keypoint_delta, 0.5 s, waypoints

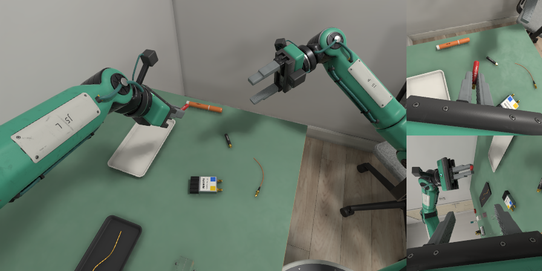R 107 436 472, -86 24 -46, 17 97 19, 70. L -85 470 439, 50 74 45, 68 -1 -74, 8. Camera 1392, -3 79 61, 100 4 0

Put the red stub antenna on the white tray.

R510499501501499499501499499 L436548500447516526451516504
